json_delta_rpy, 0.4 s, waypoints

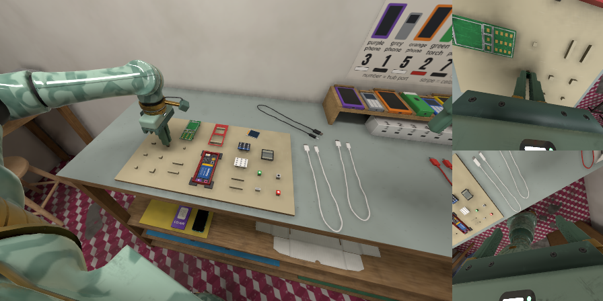R 471 -189 297, 0 0 -100, 0 -100 0, 110. L 449 413 41, 1 0 -100, -96 -27 -1, 8. Base. Head 28 47. Camera 172 38 439, 60 32 -73, 47 -88 0

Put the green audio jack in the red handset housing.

{"right": {"position": {"x": -0.1, "y": -0.1, "z": 0.1}}, "left": {"position": {"x": 19.5, "y": -103.0, "z": 11.9}, "grip": 0.06}, "head": {"pan": -0.1, "tilt": 0.0}}
